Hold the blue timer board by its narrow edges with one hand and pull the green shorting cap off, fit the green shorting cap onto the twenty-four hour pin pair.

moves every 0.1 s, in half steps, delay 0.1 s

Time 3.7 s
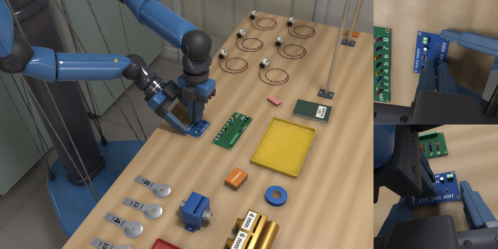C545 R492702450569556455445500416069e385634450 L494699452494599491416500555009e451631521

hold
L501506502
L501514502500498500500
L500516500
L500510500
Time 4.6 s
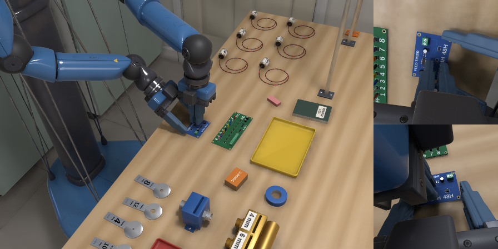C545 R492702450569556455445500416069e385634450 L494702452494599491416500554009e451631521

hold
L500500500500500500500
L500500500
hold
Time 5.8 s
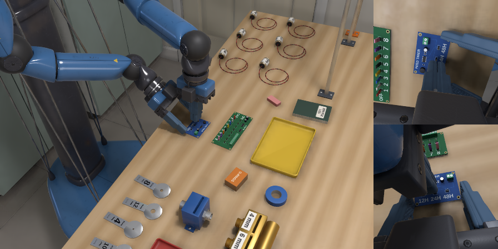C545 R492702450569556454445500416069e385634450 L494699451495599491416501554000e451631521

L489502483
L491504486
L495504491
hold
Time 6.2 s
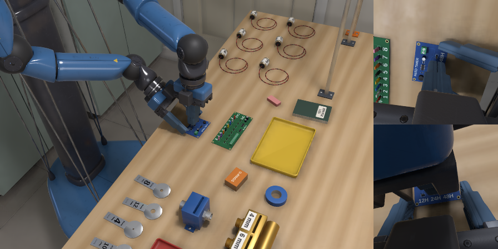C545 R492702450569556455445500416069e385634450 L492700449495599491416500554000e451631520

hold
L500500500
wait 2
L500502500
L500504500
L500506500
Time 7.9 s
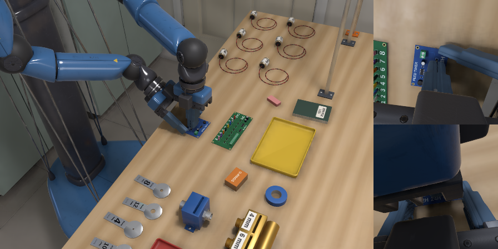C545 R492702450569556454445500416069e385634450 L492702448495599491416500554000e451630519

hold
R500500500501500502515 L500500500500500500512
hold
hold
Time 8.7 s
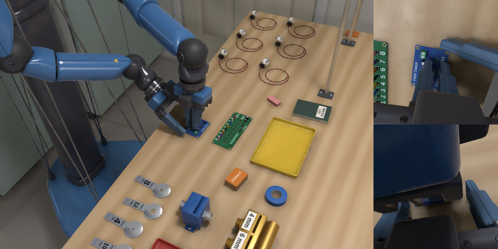C545 R492703450569557455445500416084e385634450 L492702448495599491416500554012e451631519

R497482503 L502474499
R491466505 L505452496
R485450510 L509430495
R479442515 L514420491
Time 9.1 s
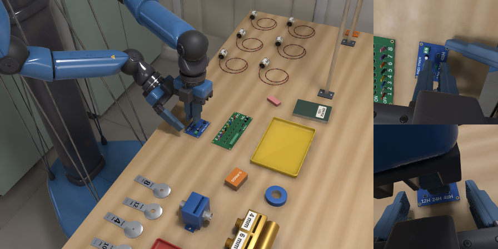C545 R490697451569557455445500416084e382634449 L493694448495599491416500554012e451631519

R473442517 L517420489
R473452517 L517432489
R477466514 L515450490
R486480509 L510472494
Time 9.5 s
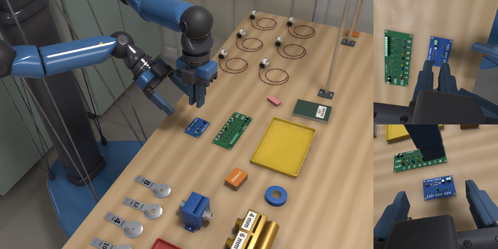C545 R485686455569557455445500416084e376634446 L496678445495599491416501554012e454629516

R495492504
R498498501 L502498499
hold
hold
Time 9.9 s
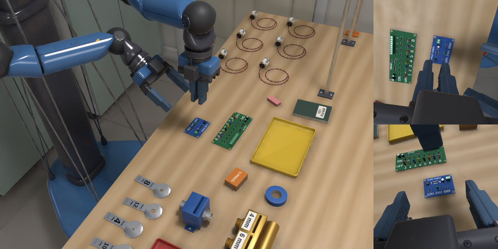C545 R483684456569557455445500416084e374634445 L497676445495599491416500554012e455629515

hold
hold
hold
hold
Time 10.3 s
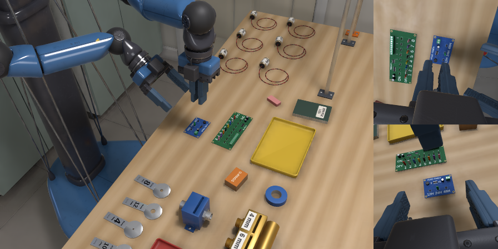C545 R483684456569557455445500416084e374634445 L497676445495599491416500554012e455629515

hold
hold
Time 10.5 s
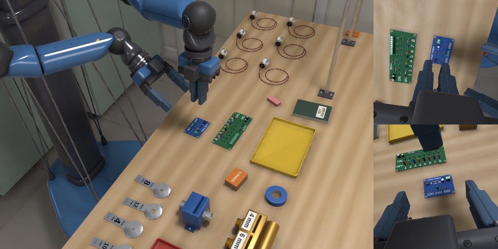C545 R483684456569557455445500416084e374634445 L497676445495599491416500554012e455629515

hold
R500500500
done
